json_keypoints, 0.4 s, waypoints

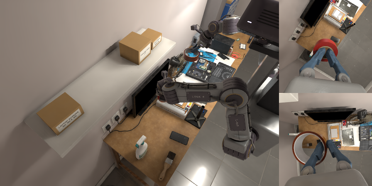R 439 -168 688, 40 11 -91, 24 -97 -1, 6. L 422 168 623, 19 -36 -91, -93 -35 -5, 2. Base. Camera 185 678 1366, 37 -48 -79, -80 -60 -1
{"right": {"points": [390.8, -180.6, 797.2, 436.2, -155.4, 688.3, 442.4, -180.4, 688.1]}, "left": {"points": [399.7, 211.8, 733.1, 412.1, 164.6, 622.9, 432.5, 172.4, 624.0]}, "base": [0.0, 0.0, 0.000]}

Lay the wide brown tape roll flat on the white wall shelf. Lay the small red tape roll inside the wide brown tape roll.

{"right": {"points": [390.7, -180.8, 844.7, 436.9, -158.1, 735.8, 441.7, -177.6, 735.6]}, "left": {"points": [399.7, 211.7, 780.0, 410.8, 164.1, 669.8, 433.6, 172.7, 671.0]}}
